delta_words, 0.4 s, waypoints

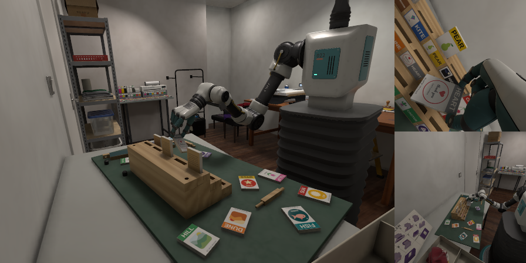R -86 241 771, -43 90 -4, -51 -28 -81, 34, tips 15 13 124, 15 78 125, 6 45 63, -10 42 56, -22 42 51. Base. Camera 387, -1 29 96, 100 4 0

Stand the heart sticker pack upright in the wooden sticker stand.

R right 3 up 21 near 50 tipaway 10 ccw 30 tipleft 11 close 15t501516498i501486498m500500500r501499500l501499501 B500500500
